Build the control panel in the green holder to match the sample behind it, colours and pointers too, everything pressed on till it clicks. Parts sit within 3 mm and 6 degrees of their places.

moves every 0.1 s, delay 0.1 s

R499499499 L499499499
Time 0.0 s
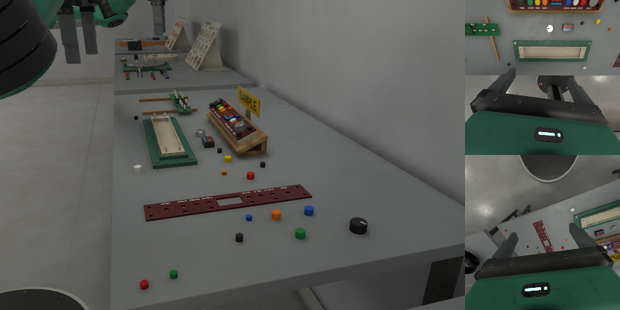C522 R437525418500600500489500599110e447508334 L451524524500600500511500401110e397508588

B502505504
B507516515
B513531529
B518542539
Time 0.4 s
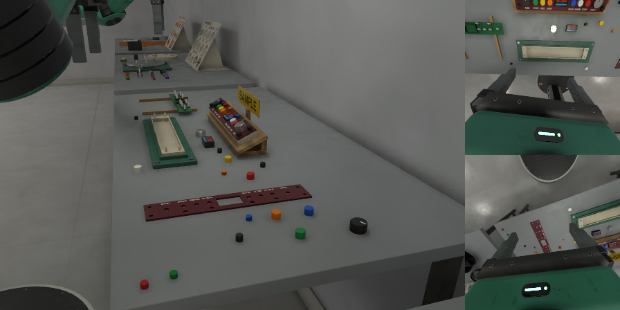C522 R439525423501600501486499599110e450508339 L450523530500600500514500401110e395508592

B520548544
B519546543
B515538535
B510525523
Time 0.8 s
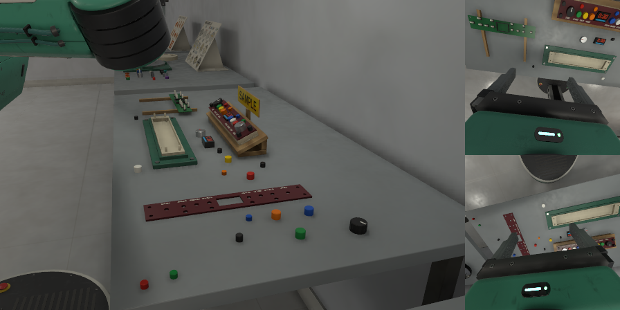C522 R446525460500600499474501596110e466508373 L443525567500600499527499404110e381508618

hold
hold
hold
hold
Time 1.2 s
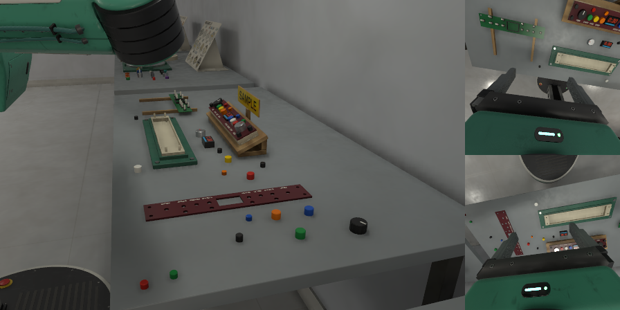C522 R446525465501600500471500596110e470508384 L440524572500600500529500404110e376508626

hold
hold
hold
hold
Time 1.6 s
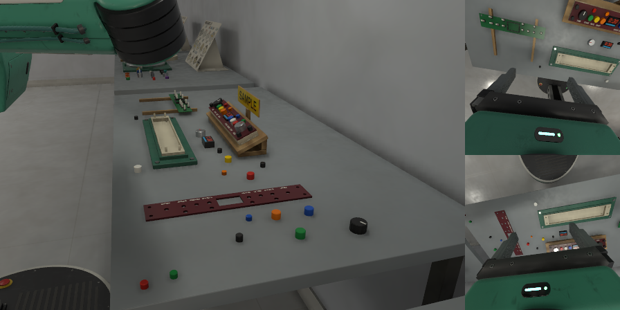C522 R446525466500600500471500596110e471508385 L440524573500600499529499404110e375508626

R504504498500504500460e498496493 L500507504500500500492e494498502
R509509498500508500460e495490486 L502518512e487497505
R515514498500513500460e493486481 L503529521e479496507
R518517498500516500465e492484480 L504535525e479502507
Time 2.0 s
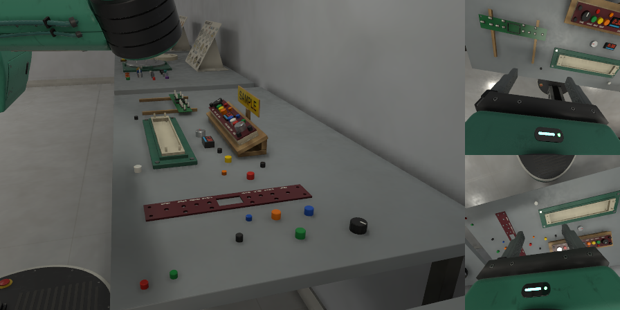C522 R449528466500600500479500598071e470506382 L441529576500600499529500404102e372507628

R521519497500517500500e492484483 L504539527e482510507
R522520497501518500500e492486485 L505541527e484514505
R521520497501518500500e494494489 L505541528
R521521497500518499500 L505540528
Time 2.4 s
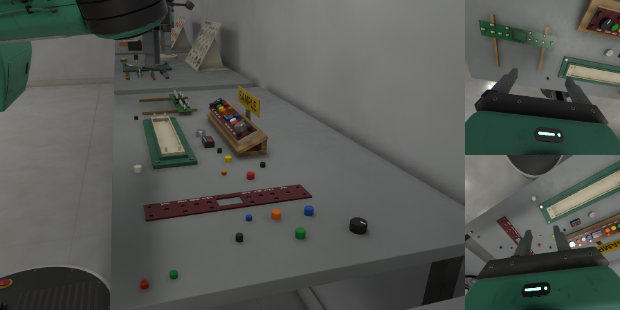C522 R458536465500600500505500600046e467499375 L443547588500600499529499404102e364510630

R521521497500518499500 L505540528
R522520497500519500500 L505541528
R522520497501518500500 L505542528
R521521497501518499500 L505541528501500499500
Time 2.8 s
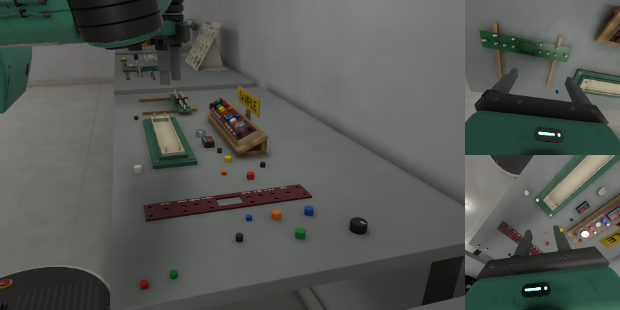C522 R468545464500600500532500595046e466502372 L446565601500600499529499404102e359516631

R521520497500518499500 L504539526
R521520497500518500500 L504536524
R522520497500518500500 L503530518
R522520497500518499500 L502521511
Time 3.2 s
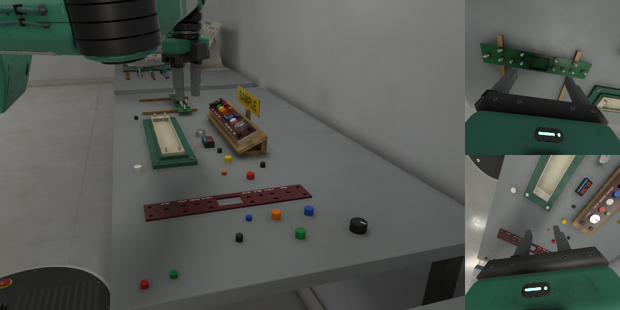C522 R477554464500600500556500583046e466506371 L448581612500600500529500404102e357521631

R521520497500518499500 L500509505
R521521496500518499500 L499502501
R521521497500518499500
R521519497501518500500e501506503
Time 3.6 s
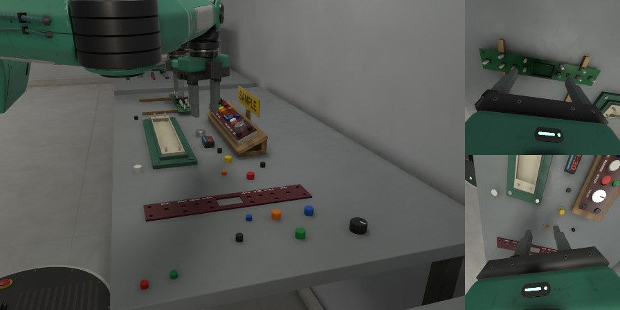C522 R487563463500600500576500565046e466511372 L448586614500600500529500404102e356523631

R521520497501518500500e501509503
R522520497500518499500e502514506
R521521497500517499500e502517507
R520517498500516499500
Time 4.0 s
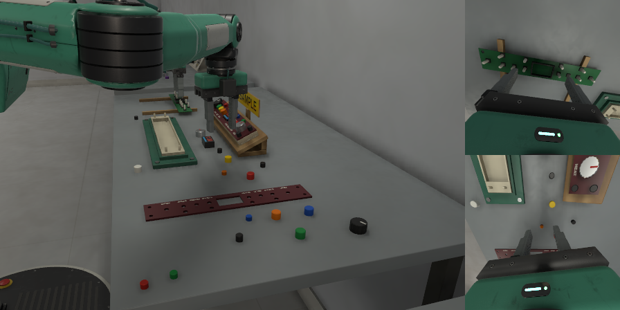C522 R497572462500600500590500543046e466515373 L448586614500600500529500404102e356522631

R514514498500513499500
R510510498500509500500
R505505498500505500500
hold
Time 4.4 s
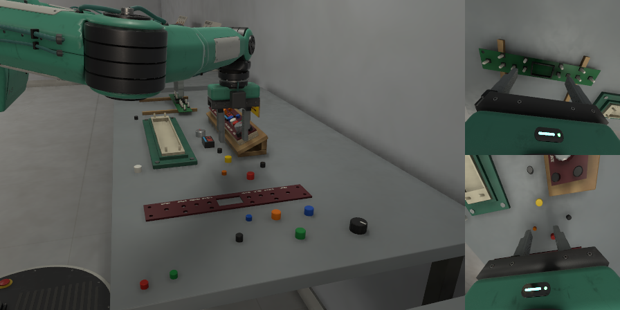C522 R503578462500600500596500527046e467519375 L448586614500600500529500404102e356522631

hold
hold
hold
R499498500 L499498499
L499497499
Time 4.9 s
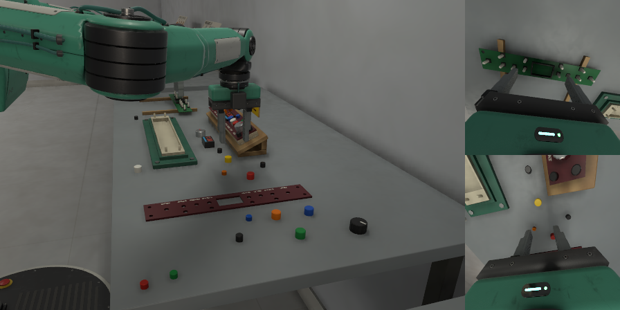C522 R503578462501600500597499526046e467519375 L448586614500600500529500404102e356522631

hold
R499499499
L499499499
hold
R499499499 L499503499
L499510500
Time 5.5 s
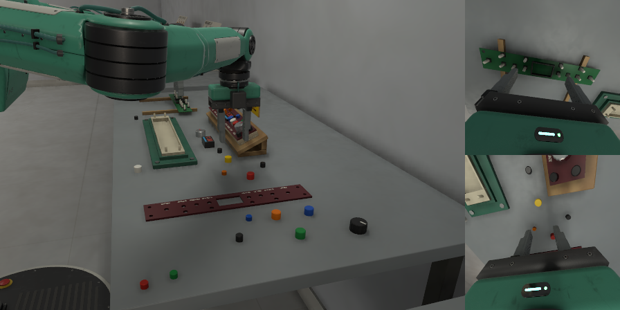C522 R503578462501600500597499526046e467519375 L448585614500600500529500404102e356522631

L499514500
L500513499
L500509499500500500496
L499504499
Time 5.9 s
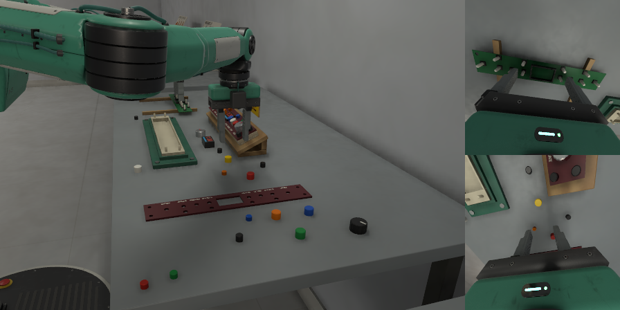C522 R503578462501600500597499526046e467519375 L448591614500600500529500404102e357524631

L499501500
hold
hold
L499498499500500500479
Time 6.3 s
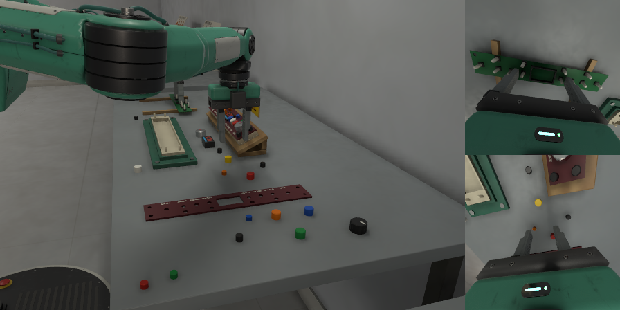C522 R503578462501600500597499526046e467519375 L448592614500600500529500404098e357524630

hold
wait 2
L500497499
L500487498
L499477495
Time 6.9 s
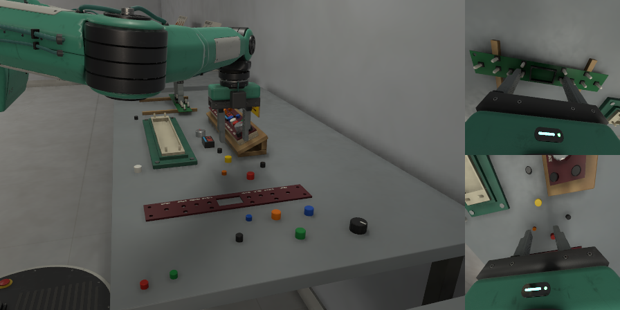C522 R503578462501600500597499526046e467519375 L448592614500600500529500404089e357524630

L499471482
L500472466
L502480454
L502491448
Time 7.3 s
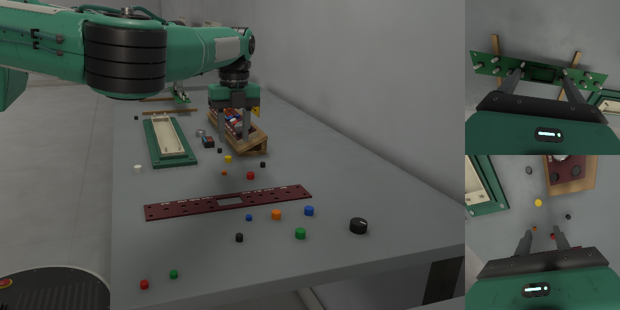C522 R502578462501600500597499526046e467519375 L448581607500600500529500404089e358522631

L501498446e523503494
L501499445
L501499446
L501499446500501500500
